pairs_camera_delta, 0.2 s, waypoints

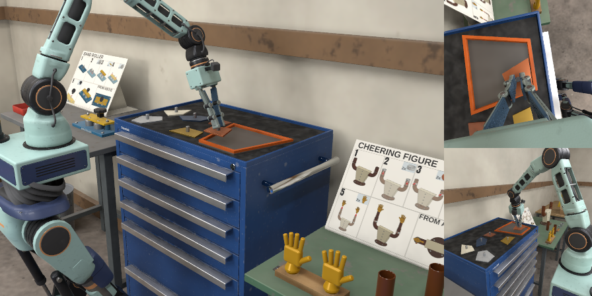R -15 -85 1558, 29 95 9, -62 26 -74, 12. Base. Camera 501, 0 -95 -33

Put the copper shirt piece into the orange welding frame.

position x=+0 y=+10 z=+0 rotation rx=+0.0 ry=+0.3 rz=-0.2 grip=-12 | base forward=+0 left=+0 turn_left=+0.0
